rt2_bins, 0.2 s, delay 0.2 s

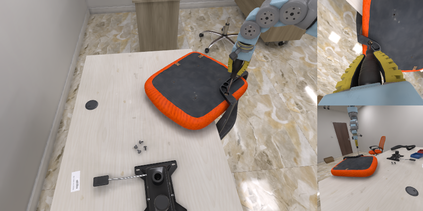R 793 -64 246, 0 0 -100, 99 -12 0, 17. Base. Camera 839 695 854, 26 -57 -78, -92 -39 -2

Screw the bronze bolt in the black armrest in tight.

0 128 128 128 128 128 112 243 128 128 128
